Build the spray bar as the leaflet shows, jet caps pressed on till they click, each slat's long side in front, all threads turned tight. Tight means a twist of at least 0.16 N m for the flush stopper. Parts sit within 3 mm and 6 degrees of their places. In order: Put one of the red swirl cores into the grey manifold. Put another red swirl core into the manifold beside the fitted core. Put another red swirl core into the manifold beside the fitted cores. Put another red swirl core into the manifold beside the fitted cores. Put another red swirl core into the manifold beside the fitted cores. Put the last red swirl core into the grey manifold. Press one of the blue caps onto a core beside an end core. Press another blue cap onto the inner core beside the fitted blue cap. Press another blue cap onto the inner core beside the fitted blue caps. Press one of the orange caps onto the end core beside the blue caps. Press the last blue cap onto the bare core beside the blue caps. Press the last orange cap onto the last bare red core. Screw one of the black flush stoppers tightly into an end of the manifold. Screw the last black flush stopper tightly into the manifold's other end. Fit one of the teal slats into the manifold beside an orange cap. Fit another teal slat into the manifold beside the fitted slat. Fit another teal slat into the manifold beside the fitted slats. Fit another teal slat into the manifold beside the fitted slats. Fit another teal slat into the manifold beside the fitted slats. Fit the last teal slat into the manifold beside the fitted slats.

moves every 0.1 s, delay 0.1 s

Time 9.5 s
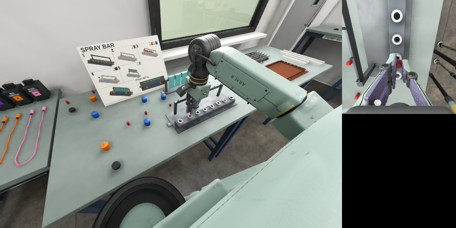C548 R524592338500600500548500412010e575552267

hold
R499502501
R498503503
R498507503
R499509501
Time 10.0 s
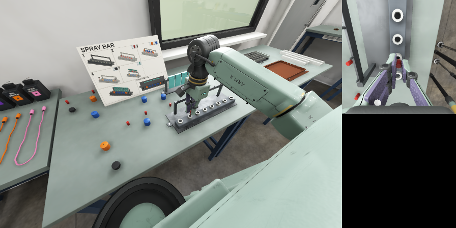C548 R524592339500600500548500412010e575552268

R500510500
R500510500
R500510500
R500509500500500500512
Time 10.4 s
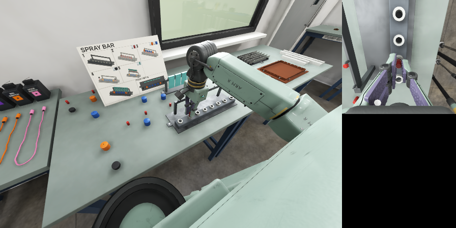C548 R524596339500600500548500412010e576554268

R500506500
R500502500
hold
hold
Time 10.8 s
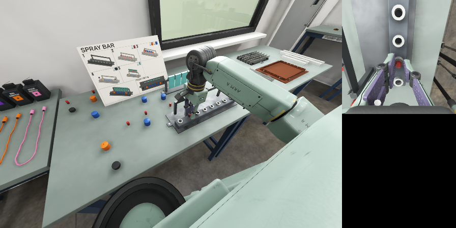C548 R524598339500600500548500412021e576555268

hold
R499487501500500500508
R498472503
R493457509
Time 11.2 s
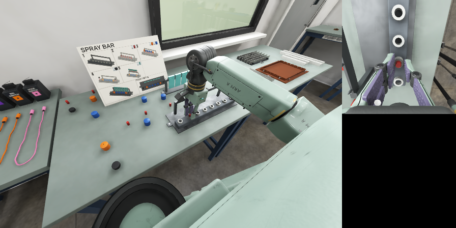C548 R523595339500600500548500412024e575553268

R485454517
R475462529
R468477537
R464493542e471486545
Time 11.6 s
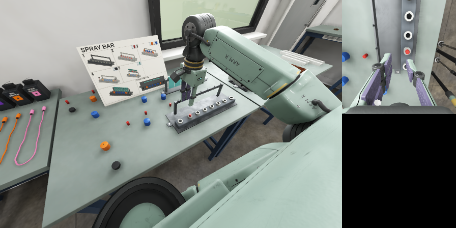C548 R518580346500600500548500412030e570545277

R463506543e471493544
R468524538
R476537530
R485540518
